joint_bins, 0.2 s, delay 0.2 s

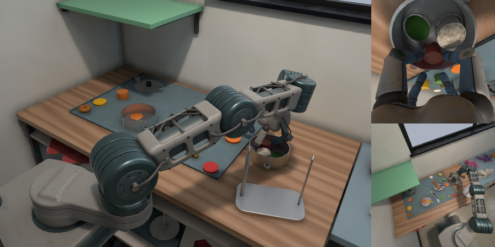R joints 72 -46 69 32 -53 63 -69, 664 -261 46, 25 28 -93, -9 96 27, 60, tips 0 -42 157, 43 0 157, 0 36 156, -37 0 156. Torso joints 575. Base. Camera -223 -524 667, 70 46 -55, 56 -83 2

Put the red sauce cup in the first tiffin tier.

128 128 128 128 128 128 128 115 128 128 128 128 128 128 128 130 129 126 128 129 128 128 128 128
